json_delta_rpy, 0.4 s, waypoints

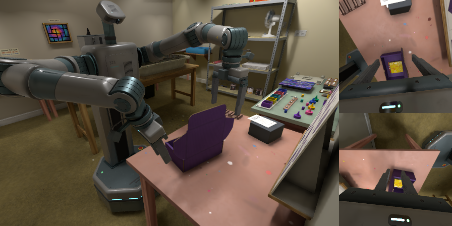R 710 -259 139, 3 37 -93, -98 19 4, 40. L 764 63 220, -2 2 -100, 96 -29 -2, 118. Base. Camera 1040 -570 524, -61 65 -45, 74 67 -3

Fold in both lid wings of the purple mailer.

{"right": {"position": {"x": 9.7, "y": 43.5, "z": 0.4}, "rotation": {"roll": 0.2, "pitch": -0.3, "yaw": -0.2}}, "left": {"position": {"x": 13.1, "y": 1.1, "z": -41.5}, "rotation": {"roll": -0.1, "pitch": 0.5, "yaw": 5.7}}, "base": {"forward": -0.2, "left": 0.0, "turn_left": 0.0}}
